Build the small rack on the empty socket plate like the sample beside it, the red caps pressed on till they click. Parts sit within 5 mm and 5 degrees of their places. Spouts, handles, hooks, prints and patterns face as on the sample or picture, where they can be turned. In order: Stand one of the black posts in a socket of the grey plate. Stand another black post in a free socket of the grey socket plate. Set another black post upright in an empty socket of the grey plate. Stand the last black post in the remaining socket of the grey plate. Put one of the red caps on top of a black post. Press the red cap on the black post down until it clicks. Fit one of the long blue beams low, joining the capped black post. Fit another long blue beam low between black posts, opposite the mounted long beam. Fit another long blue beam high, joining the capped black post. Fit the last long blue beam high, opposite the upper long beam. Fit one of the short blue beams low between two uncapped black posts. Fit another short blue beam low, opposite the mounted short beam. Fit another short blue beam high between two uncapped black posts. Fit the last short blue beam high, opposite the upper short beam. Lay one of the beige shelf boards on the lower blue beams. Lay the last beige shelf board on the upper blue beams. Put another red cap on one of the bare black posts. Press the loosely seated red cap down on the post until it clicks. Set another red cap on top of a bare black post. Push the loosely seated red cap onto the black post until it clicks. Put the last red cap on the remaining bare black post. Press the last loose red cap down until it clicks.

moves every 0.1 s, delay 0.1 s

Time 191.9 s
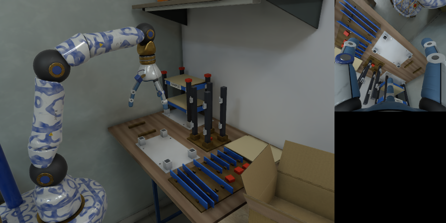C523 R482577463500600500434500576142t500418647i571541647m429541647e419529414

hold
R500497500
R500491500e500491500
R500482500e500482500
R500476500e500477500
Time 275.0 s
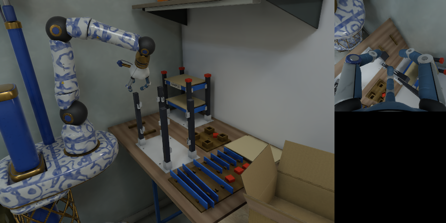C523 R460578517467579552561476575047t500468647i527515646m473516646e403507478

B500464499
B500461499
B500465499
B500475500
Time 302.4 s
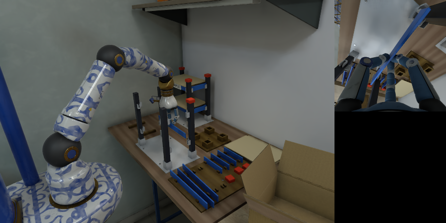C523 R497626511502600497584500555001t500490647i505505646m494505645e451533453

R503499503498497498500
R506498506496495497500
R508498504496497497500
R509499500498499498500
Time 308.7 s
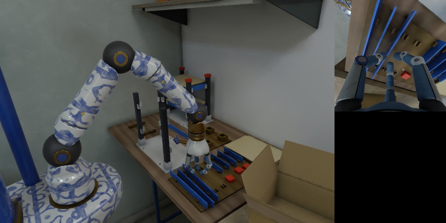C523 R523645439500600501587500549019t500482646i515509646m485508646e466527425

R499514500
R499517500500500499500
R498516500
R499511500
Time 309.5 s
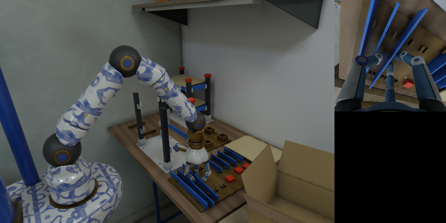C523 R523653439501600501587499549019t500483646i515509646m485508646e469531426

Rt500505500i496497500m504498500
hold
Rt500505500i496498500m504498500
Rt500505500i496498500m504498500
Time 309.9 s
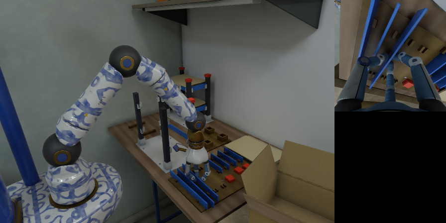C523 R523653439501600501587499549009t500488647i511506647m489506647e469531426

Rt500499500i496497500m504498500
Rt500501499i499499499m501499499
Rt500507497i493495496m506496496
Rt500513494i488493492m511493493
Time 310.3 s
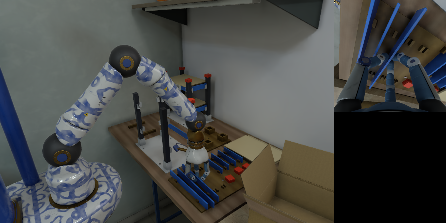C523 R523653439501600501587499549005t500489647i508506646m491506646e469531426

Rt500515493i485491490m514491491
Rt500513493m514491491
Ri486490490
hold
Ri487490491
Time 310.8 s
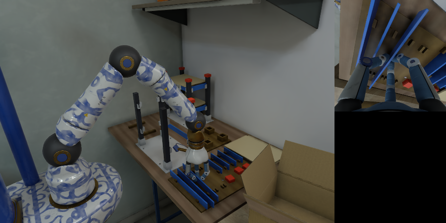C523 R523653439501600501587499549002t500490646i506506645m493506645e469531426

hold
R500498500
R500493500
R499486499
R495476497
R489469494
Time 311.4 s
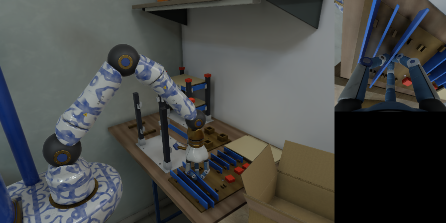C523 R522649438501600501587499549002t500490646i506506645m493506645e466527425

R477470491
R465475490
R452481495499499500500
R441487503
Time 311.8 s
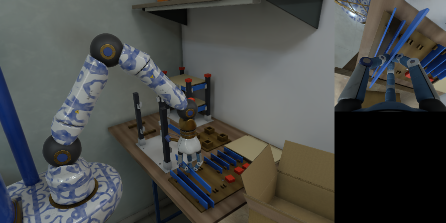C523 R511637435501600501587498549002t500490646i506506645m493506645e451517420

R437493513499499501500
R438497521499498501500
R445496533
R453494545499498501500
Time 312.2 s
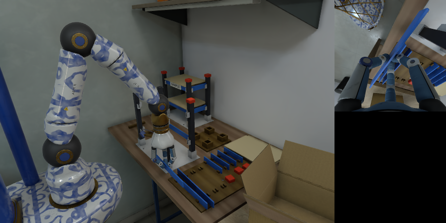C523 R485635442502600499586499551002t500490646i506506645m493506645e435511419

R464492555499498501500
R473491561499498500500
R480490565
R486490566500498500500
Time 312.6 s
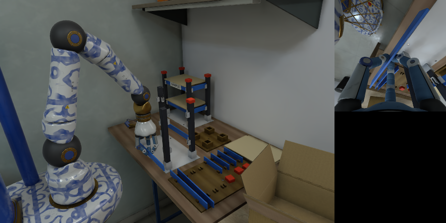C523 R471630469502600497585499553002t500490646i506506645m493506645e432512426

R490490561
R494492551500499500500
R496494536500499500500
R499496522
